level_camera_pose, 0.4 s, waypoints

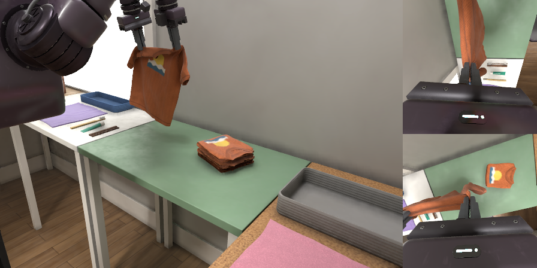R -82 95 1028, 19 96 21, 65 4 -76, 2. L -223 112 1143, 17 96 22, -73 27 -62, 3. Base. Camera 482, 1 38 93, 100 -2 0
R479524507519596521565504424002 L444528536517596522427527438003 B500500500

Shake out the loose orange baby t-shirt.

R486526513524593527568504427000 L451533542521594527428534439001
